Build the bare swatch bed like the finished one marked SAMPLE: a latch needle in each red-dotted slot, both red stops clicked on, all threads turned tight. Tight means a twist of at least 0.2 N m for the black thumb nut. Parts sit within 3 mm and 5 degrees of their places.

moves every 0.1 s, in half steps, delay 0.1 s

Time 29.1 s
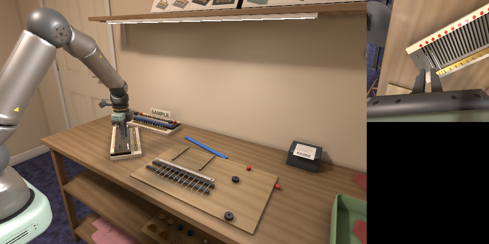C523 R435612474500600501531500595010e410498407

R571502458498586500500
R573506456500586500500
R573508456500586500500
R573508456498586500500
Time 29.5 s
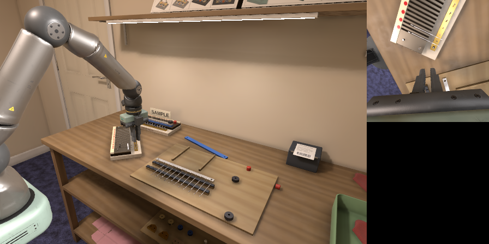C523 R451612465499600500583500556010e412498405

R571510456498586500500
R571512458500586498500
R571518458500586498500
R568526460500584500500
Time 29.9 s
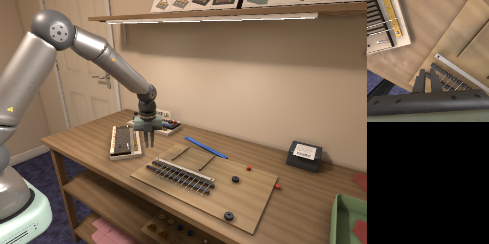C523 R467614456500600500600500493010e416501406

R557538466500574500500
R543546473500558500500
R527548485500532500500
R512544492
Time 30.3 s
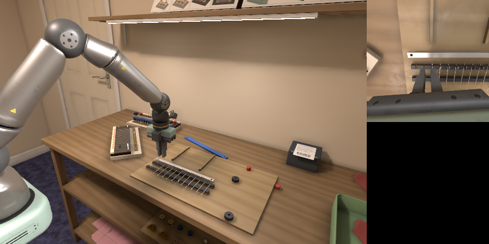C523 R479623449499600500584501446010e423507410

R502532498
R500520500498500498500
R500510500
R500502500500500500500
